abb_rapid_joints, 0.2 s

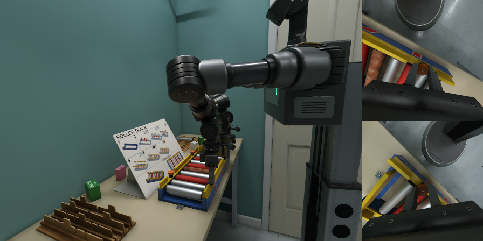R joints 87 9 -117 126 -69 -19 158, 334 -101 79, 0 0 -100, -74 68 0, 26. L joints 90 21 -121 123 -64 -16 -167, 384 170 80, 0 0 -100, -10 100 0, 26. Torso joints 850. Base. Camera 327 861 452, 24 -95 -18, -97 -23 -5
T_ROB_R: MoveAbsJ [86.6,8.5,-117.1,126.4,-68.9,-18.7,157.7], vmax, fine, tool0;
T_ROB_R: g_MoveTo 26.0;
T_ROB_L: MoveAbsJ [90.1,21.5,-120.6,123.1,-63.6,-16.4,-166.6], vmax, fine, tool0;
T_ROB_L: g_MoveTo 25.6;
Set_torso [850.3];
Set_base [0.0,0.0,0.0];

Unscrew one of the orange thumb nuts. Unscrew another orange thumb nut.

T_ROB_R: MoveAbsJ [87.7,7.9,-118.4,126.5,-67.4,-18.3,133.9], vmax, fine, tool0;
T_ROB_R: g_MoveTo 0.5;
T_ROB_L: MoveAbsJ [89.4,21.8,-119.3,122.9,-64.9,-16.3,-142.2], vmax, fine, tool0;
T_ROB_L: g_MoveTo 0.0;
Set_torso [849.4];
Set_base [0.2,0.0,0.0];
